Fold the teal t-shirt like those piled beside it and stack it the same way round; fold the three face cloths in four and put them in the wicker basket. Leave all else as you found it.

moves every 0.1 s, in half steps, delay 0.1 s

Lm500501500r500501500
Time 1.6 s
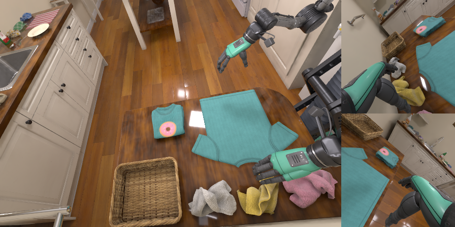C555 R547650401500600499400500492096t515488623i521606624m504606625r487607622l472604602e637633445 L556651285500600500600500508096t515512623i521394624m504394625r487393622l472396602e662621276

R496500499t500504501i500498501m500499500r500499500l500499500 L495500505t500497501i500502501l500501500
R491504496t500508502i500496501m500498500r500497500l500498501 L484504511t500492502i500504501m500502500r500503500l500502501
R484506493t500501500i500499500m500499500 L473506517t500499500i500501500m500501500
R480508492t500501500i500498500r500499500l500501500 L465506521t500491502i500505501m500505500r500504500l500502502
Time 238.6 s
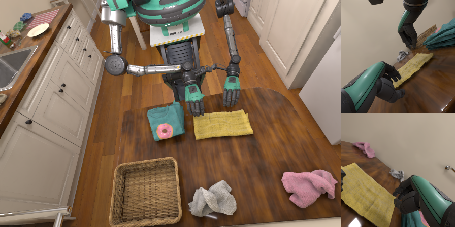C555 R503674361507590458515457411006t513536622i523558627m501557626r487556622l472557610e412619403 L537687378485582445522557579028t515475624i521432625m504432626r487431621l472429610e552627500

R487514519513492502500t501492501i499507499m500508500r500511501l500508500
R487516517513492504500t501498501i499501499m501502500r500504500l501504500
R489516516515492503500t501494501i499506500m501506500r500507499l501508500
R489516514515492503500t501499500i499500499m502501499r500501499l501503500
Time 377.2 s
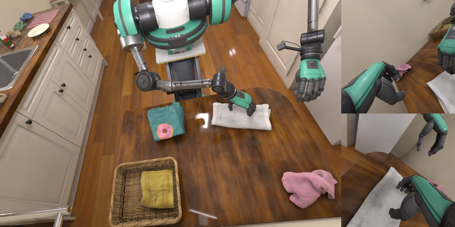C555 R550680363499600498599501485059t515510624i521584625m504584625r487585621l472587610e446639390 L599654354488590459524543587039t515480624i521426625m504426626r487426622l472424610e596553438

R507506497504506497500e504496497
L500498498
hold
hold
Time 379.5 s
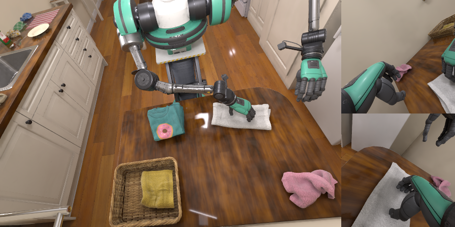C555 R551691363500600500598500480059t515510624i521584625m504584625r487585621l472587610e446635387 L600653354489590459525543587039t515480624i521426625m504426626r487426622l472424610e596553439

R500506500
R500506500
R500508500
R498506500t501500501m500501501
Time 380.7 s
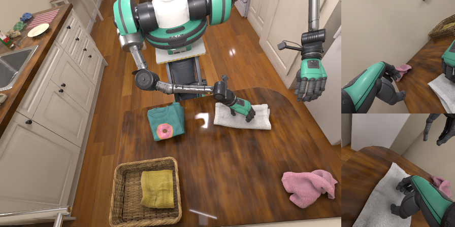C555 R552692363500600500598500480041t516523623i521578625m504580624r487578621l472580610e446636387 L600653354489590459525543587039t515480624i521426625m504426626r487426622l472424610e596553439

Rt500499501i500496500m500496501r500494500l500494500
R496506501r500495500l501495500
Rt500495501i500499500r500499500l501499500
Rt499492501i500501500m500501500r500503500l500503500
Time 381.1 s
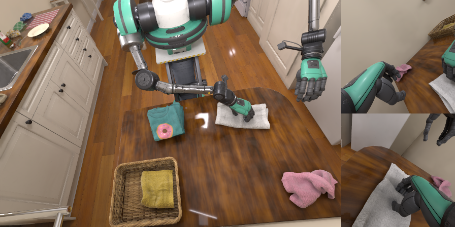C555 R552692363501600500598499480031t516528623i521573625m504575625r487572621l472574610e446636387 L600653354489590459525543587039t515480624i521426625m504426626r487426622l472424610e596553439

Rt499490502i500503501r500505500l500505500
R496508499t499491501m500501501
Rt500492501i500503501m500501501
Rt500495500i500501500m500498501r500499500l500499500
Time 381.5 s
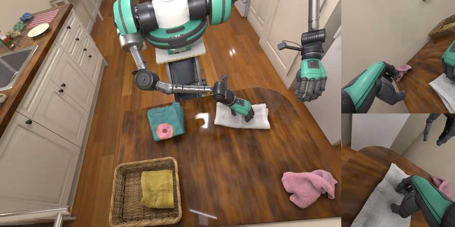C555 R551692363500600500598500480038t515522624i521574625m504575625r487575622l472577610e446636387 L599653354489590459525543587039t515480624i521426625m504426626r487426622l472424610e596553439

R498508500
Rt500502500i500498500r500497500
Rt500505500m500499500r500495500l500495500
Rt501515497i500493499m500497499
R496506499t502525493i500488497m500493498r500496500l500495500
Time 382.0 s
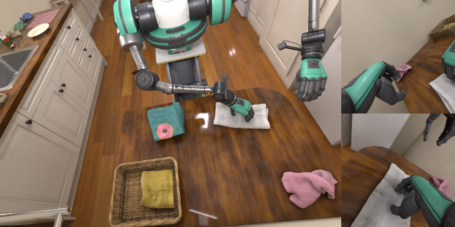C555 R552692363500600500598499480040t515519624i521573625m504574625r487573622l472576610e446636387 L600653354489590459525543587039t515480624i521426625m504426626r487426622l472424610e596553439

Rt503529491i500484496m500491498r500497500l500497500
R498506500m500493499r500496500l500497500
Rt501509498i500492499m500495500r500496500l500496500
R498506500t500502501i499495500r500496500l500495500
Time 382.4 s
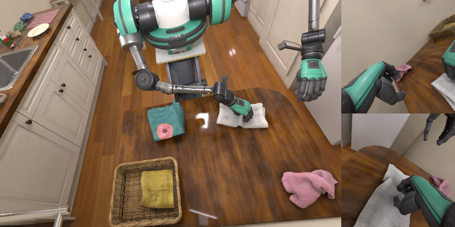C555 R551692363500600500598500480009t517541619i521564623m504567623r487568621l472570610e446636387 L600653354489590459525543587039t515480624i521426625m504426626r487426622l472424610e596553439

Rt499498502i500496500m500498501r500496500l500495500
Rt499496502i500497500r500496500l500496500
Rr500496500l500497500
R498508500t499495501i500499500r500499500l500500499
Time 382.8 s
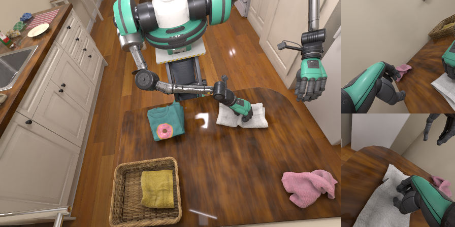C555 R551692363500600500598500480011t516538621i521563624m504566624r487563622l472565610e446636387 L599653354489590459525543587039t515480624i521426625m504426626r487426622l472424610e596553439

Rt499491503i500502501m500500501r500503500l500504500
Rt499491503i500503501r500505500
Rt499495502i500501501m500499501r500501500l500501500
R496508501t500502500m500500501r500496500l500495500
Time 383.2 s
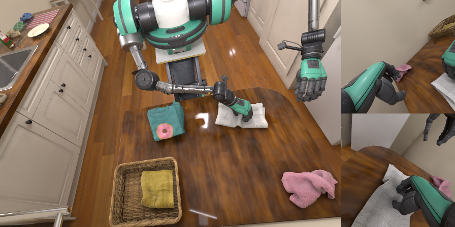C555 R552692363500600500598499480018t515531624i521563625m504565625r487565622l472567610e446636387 L599653354489590459525543587039t515480624i521426625m504426626r487426622l472424610e596553439

Rt501511497i500496499m500498499
Rt501517495i500492498m500496499r500496500
R498506500t501517494i500491497m500495498l501498500
R498506500t502517493i499489497m501495499r500498500
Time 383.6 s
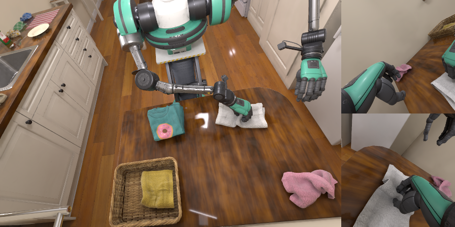C555 R551692363500600500598500480009t516538622i521562625m504563624r487561622l472562609e446636387 L599653354489590459525543587039t515480624i521426625m504426626r487426622l472424610e596553439

Rt502520491i499487496m501494498
Rt503526487i499484494m501492497l500499500
Rt504527486i499483493m500492497r500498500
Rt504528486i499482493m500492497l500498500
R496508499
Rt504528485m500492497
R498508498t504529485i500481493m500491497r500498500l500499500
R498508498500502502500
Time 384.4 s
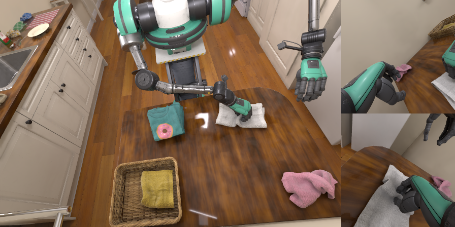C555 R552692363500600500598500481005t515540622i519561625m503561624r487558622l473559609e446636387 L599653354489590459525543587039t515480624i521426625m504426626r487426622l472424610e596553439

Rm501491497
Ri501480492m501491497l500499500
Rt505530484r501498500
Rm501490497
R498506500l500499500
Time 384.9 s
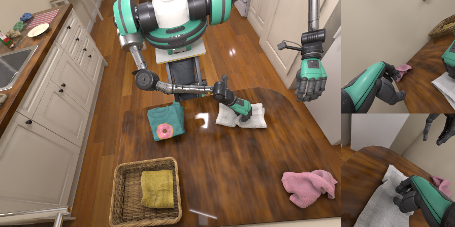C555 R551692363500600500598500480005t516540622i522560625m504560624r487557622l472558609e446636387 L599653354489590459525543587039t515480624i521426625m504426626r487426622l472424610e596553438

hold
hold
R498494500r500498499
R498488502e496486489
R498480502i497480492m500490496e494474481
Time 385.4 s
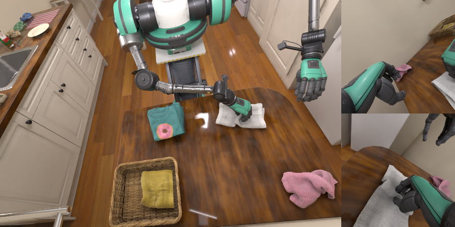C555 R551691363500600500598500480005t517540622i523560625m505560625r488556622l472557609e446636387 L600653354489590459525543587039t515480624i521426625m504426626r487426622l472424610e596553438

R498472500t503531484e496466478
R500466500i498479492l500499500e496462478
R500462500e497470484
R500460502i500478491r500498500e498478488
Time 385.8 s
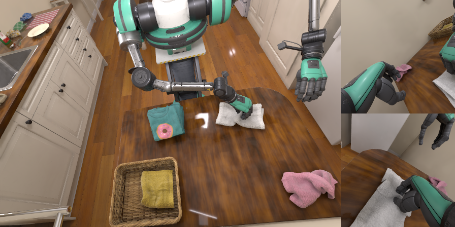C555 R551685363500600500598500480005t516540623i521560625m504560625r488555622l472557609e445629383 L600653354489590459525543587039t515480624i521426625m504426626r487426622l472424610e596553439

R500456502t504532483m500489496l500499500e497470486
R500454500e497462482
R500452500e497464484
R500450500500502502500r500498499l500499500
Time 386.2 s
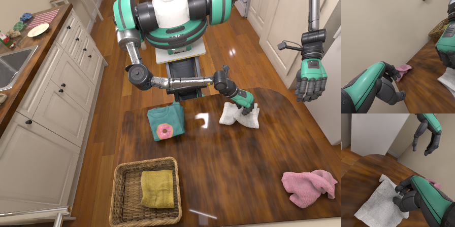C555 R551676363500600500598500480004t518540623i524560626m503559625r488555622l472556609e444623380 L600653354489590459525543587039t515480624i521426625m504426626r487426622l472424610e596553439

R500446500
R500444500500504500500e497464486
R498444500500504500500e495452485
R498446500502508500500e496458489
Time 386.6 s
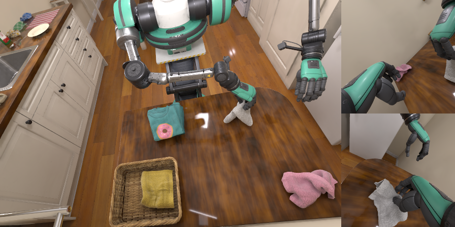C555 R551665363499600500597501478004t518540623i524560626m503559625r487554622l472555609e444617377 L600653354489590459525543587039t515480624i521426625m504426626r487426622l472424610e596553439

R498450500502512500500
R496454499500520500500t503533482
R493454497500526500500
R491456498500530500500
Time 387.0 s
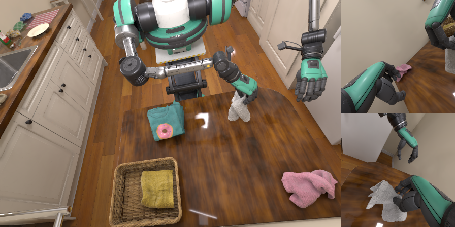C555 R550655363499600500594501467004t517540623i525560626m503559625r487554622l472555609e443609375 L600653354489590459525543587039t515480624i521426625m504426626r487426622l472424610e596553439

R487460496500530500500
R485464495500530500500
R485468495500530500500
R485472495498530500500
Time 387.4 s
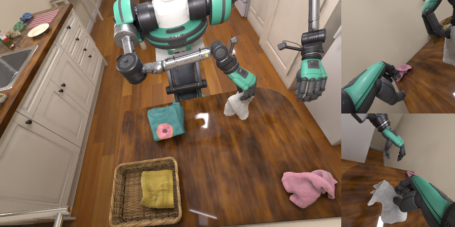C555 R548647362500600501585501447004t516540623i525559626m503559625r487554622l472555609e442605374 L600653354489590459525543587039t515480624i521426625m504426626r487426622l472424610e596553439

R485476495500530500500
R485478497500530500500i495479491e500480498
R485478495500528500500t504533482
R483480495500528502500
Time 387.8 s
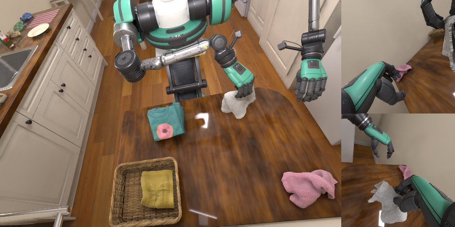C555 R545641361500600500571500430004t515540623i522560626m503559625r487554622l472555609e441602374 L600653354489590459525543587039t515480624i521426625m504426626r487426622l472424610e596553439

R483480495500528502500i499478491
R483482495500526500500
R483484495500526500500m502489495
R482486493500526500500t505534482i493481492r500498500l500499500
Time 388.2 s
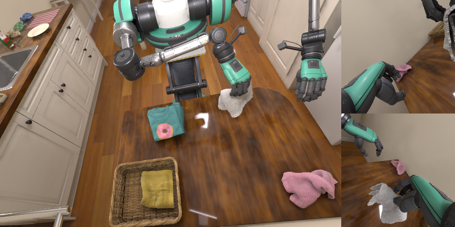C555 R541638359500600501556501417003t515540623i528556625m503559626r487554622l472555609e442599374 L600653354489590459525543587039t515480624i521426625m504426626r487426622l472424610e596553439

R483486495500524500500m501488495
R483488495500522500500
R484490493500522502500t506534482r500497499
R484494493500520502500i495480491m501487494
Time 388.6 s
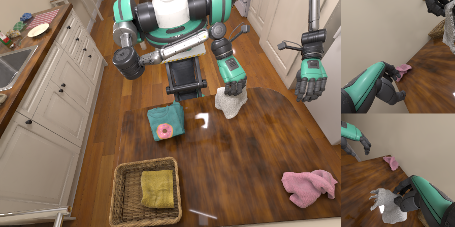C555 R537635358500600501540501409003t513540623i525557625m504560626r487554622l472554609e442598374 L600653354489590459525543587039t515480624i521426625m504426626r487426622l472424610e596553439

R485494495500518500500
R485496497500516500500l500499500
R487496496500516500500e500490500
R489498496500514500500t509535481
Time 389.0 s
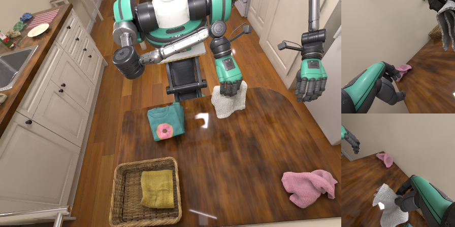C555 R534634357500600501528501404004t510540623i516557625m503560626r487553622l472553609e442597374 L600653354489590459525543587039t515480624i521426625m504426626r487426622l472424610e596553439

R491498496500512502500
hold
R498498500498502500500
hold
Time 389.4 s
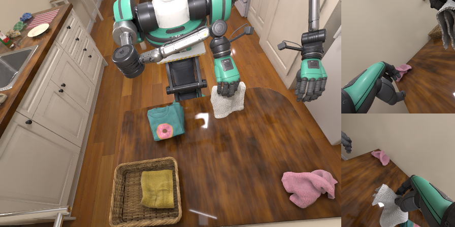C555 R533634356500600501521501402004t510540623i517557625m504560626r486553622l472553609e442596374 L600653354489590459525543587039t515480624i521426625m504426626r487426622l472424610e596553439

hold
hold
hold
hold
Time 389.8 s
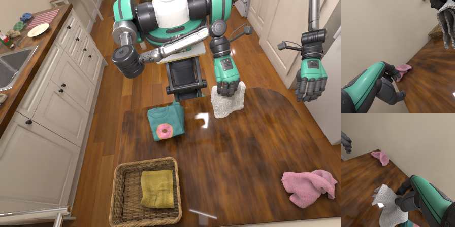C555 R533634356500600500521500402004t510540623i517557625m504560626r486553622l472553609e442596374 L600653354489590459525543587039t515480624i521426625m504426626r487426622l472424610e596553439

hold
hold
hold
hold
